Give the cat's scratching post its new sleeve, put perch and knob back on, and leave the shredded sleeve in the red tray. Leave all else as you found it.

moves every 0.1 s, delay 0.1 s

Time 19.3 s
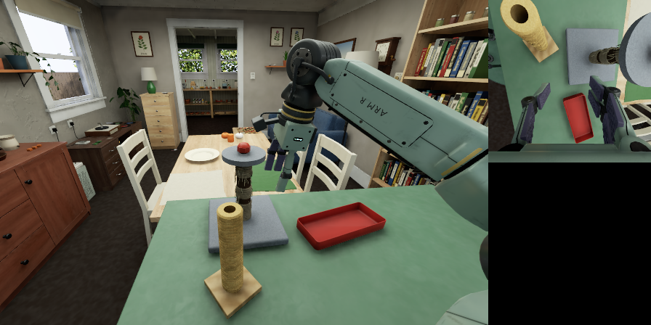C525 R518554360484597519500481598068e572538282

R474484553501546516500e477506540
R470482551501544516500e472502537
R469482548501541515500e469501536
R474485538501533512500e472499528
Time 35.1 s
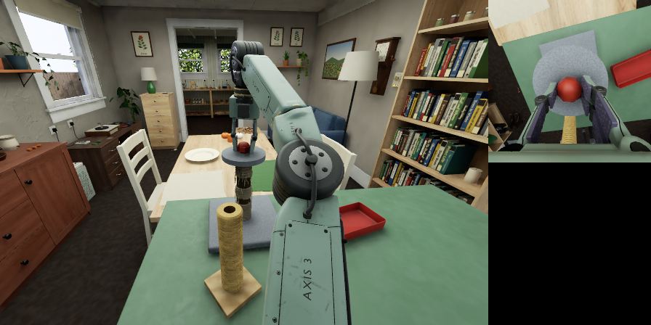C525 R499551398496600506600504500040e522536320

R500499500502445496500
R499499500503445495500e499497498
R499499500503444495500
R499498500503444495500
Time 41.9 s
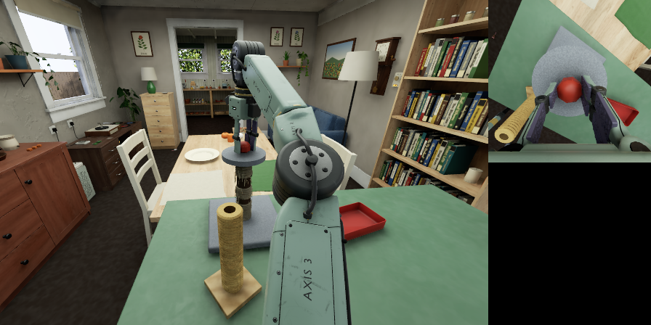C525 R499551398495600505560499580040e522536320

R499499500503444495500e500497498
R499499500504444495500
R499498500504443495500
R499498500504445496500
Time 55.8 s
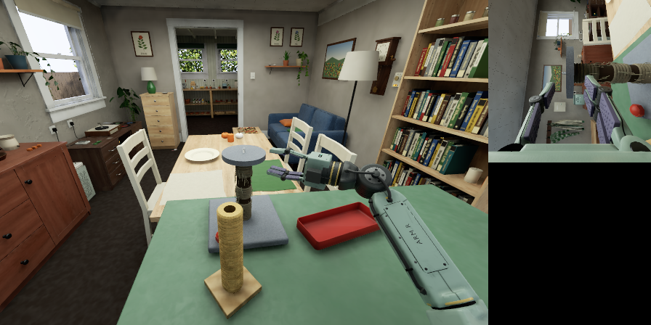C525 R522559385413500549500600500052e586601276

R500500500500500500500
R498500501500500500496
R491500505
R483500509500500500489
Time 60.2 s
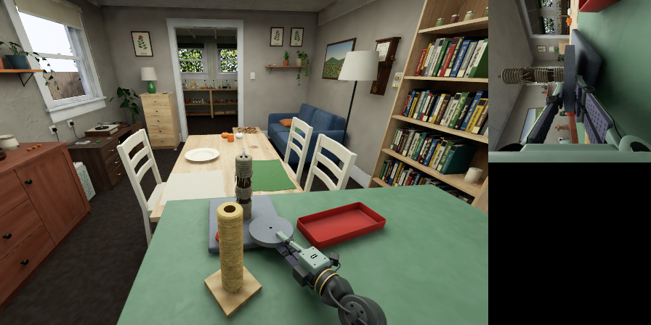C525 R527613362452510587505599491016e589600224

R501503500e498507498
Re499503500
hold
hold
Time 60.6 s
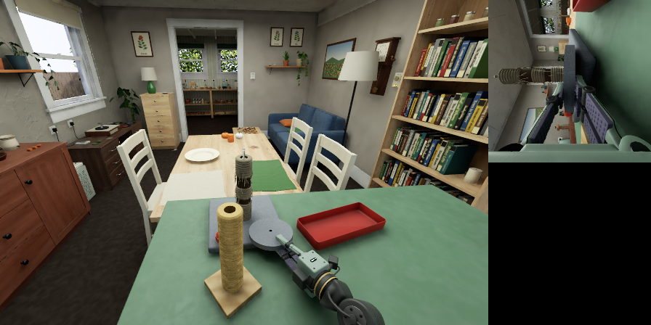C525 R527615362452510587504600491016e587605223

R500501500500500499534
hold
R500501501
hold
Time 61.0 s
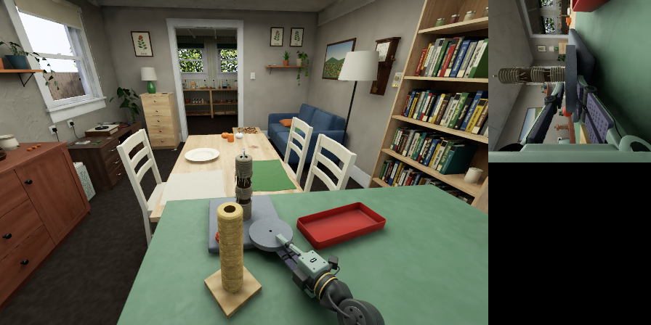C525 R527616362452510587505600492023e587605223

R500500500
hold
hold
hold
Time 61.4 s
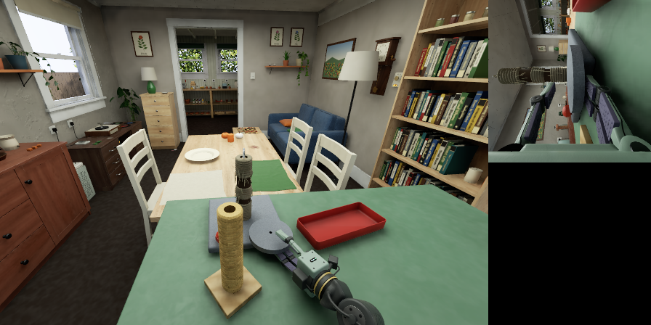C525 R527616362452510587505600491050e588604224

R507500488
R513498476500500499515
R515487469503498492500
R511476471507494483532e479523471
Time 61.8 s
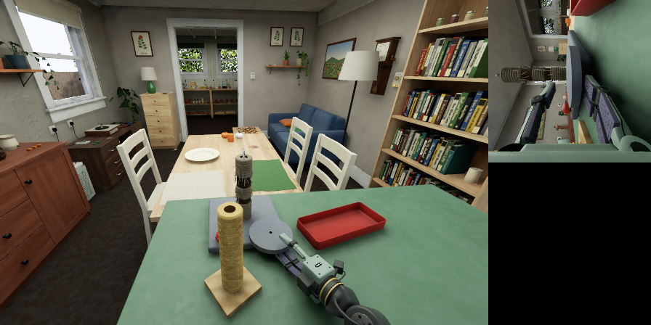C525 R530615357452510587506599491050e584610216

R501466489513490473500e495512499
R489461511518487465526
R479465529521485462500
R475472539522484463510
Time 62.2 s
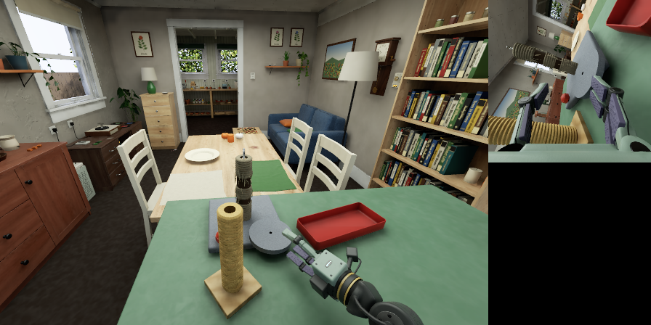C525 R531603352446514583541590511078e582613215

R472478544522484464500
R472481547522484465500
R472483547522485466500
R473485546521486467500
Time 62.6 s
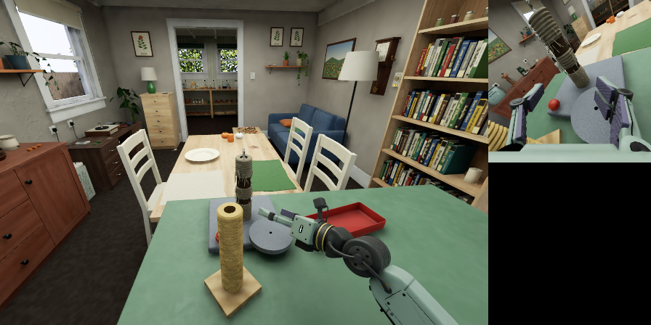C525 R519592370436522574573548549088e590607245

R478488538517488473500
R485491527512492481500
R493495514506496490500
hold
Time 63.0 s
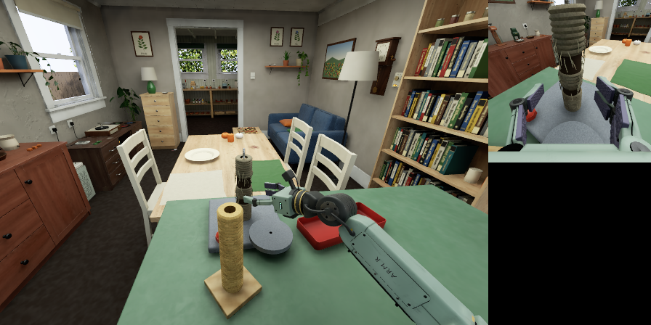C525 R510587386433530568572503569088e589599268

hold
hold
hold
hold
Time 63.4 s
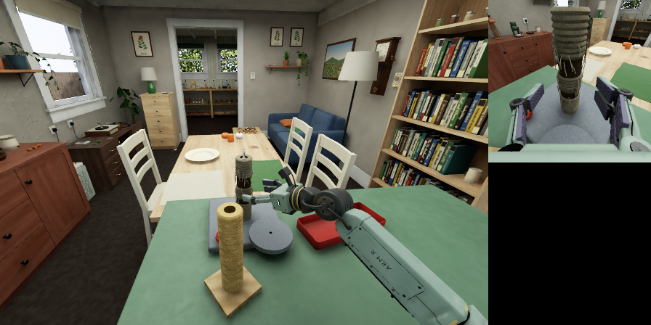C525 R509586387434531568572500570088e589598270

R492504508
R485508516500500500489
R480511521
R481510521501501500485
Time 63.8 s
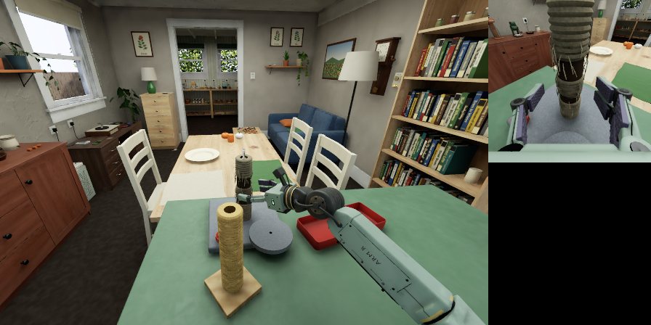C525 R505589392434531568572500570084e588598273

R485507516
R490504510500500500497
R494503507
R496502505
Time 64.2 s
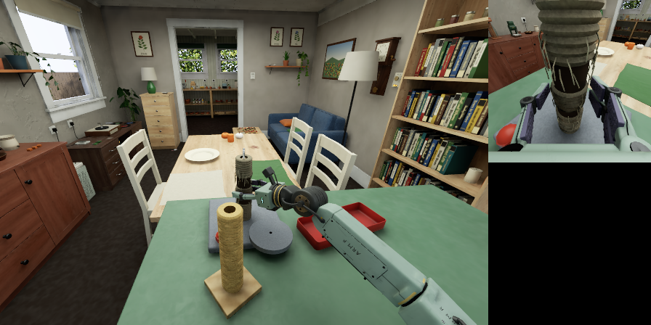C525 R499592398434531568572500570070e585597282

hold
hold
hold
R500500500500500500474
hold
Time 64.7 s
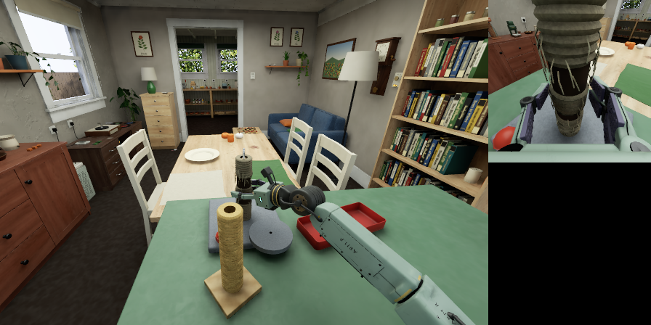C525 R499592399434531568572500570070e584596282

hold
hold
hold
hold
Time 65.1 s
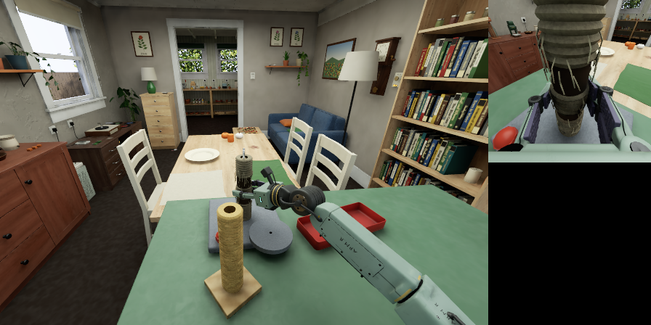C525 R499592399434531568572500570054e584596282

hold
hold
hold
hold
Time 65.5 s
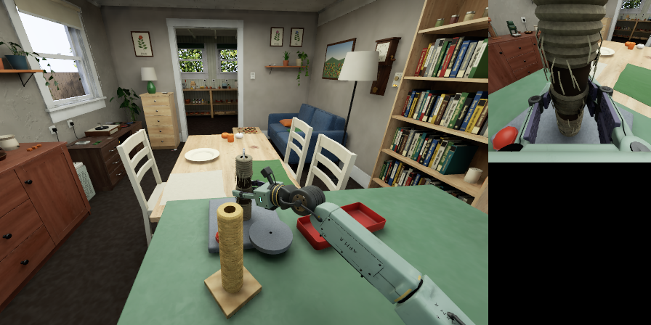C525 R499592399434531568572500570053e584596282

R500486500
R500470500
R500453500
R500442499
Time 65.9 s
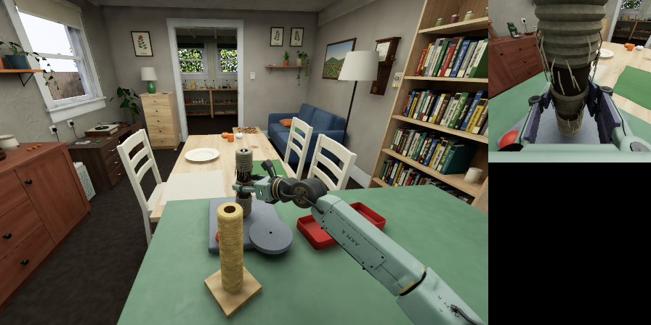C525 R499584399434531568572500570053e584593283

R500437500
R500437500
R500438500
R500438500
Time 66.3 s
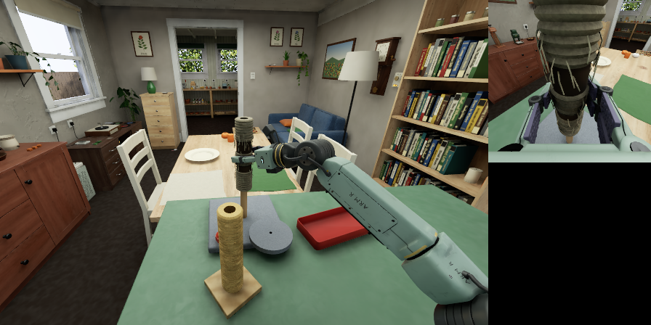C525 R499557399434531568572500570053e583578287

R500438500
R501437500
R503440499501500498500
R509447498501499494500
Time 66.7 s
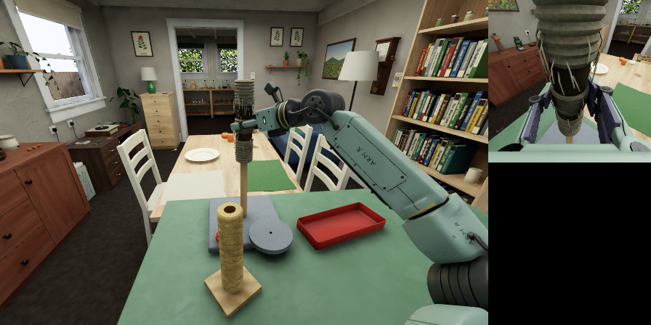C525 R499531399434532568572500570053e578564291

R524476494500497483500
R539506491499495472500
R547524491498494467500
R548531491496492467500
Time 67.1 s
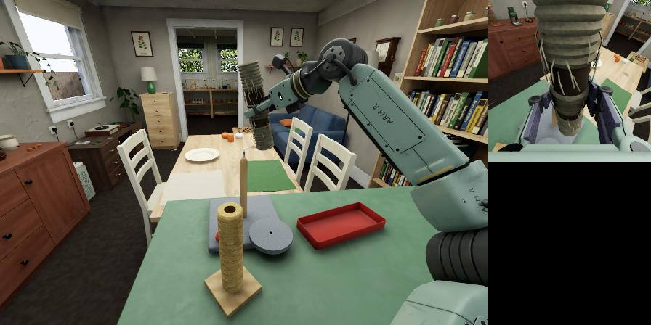C525 R514526395445555563562476575053e573549291

R547537492495491469500
R547541494494490471500
R548545496492488473500
R544546496491488476500
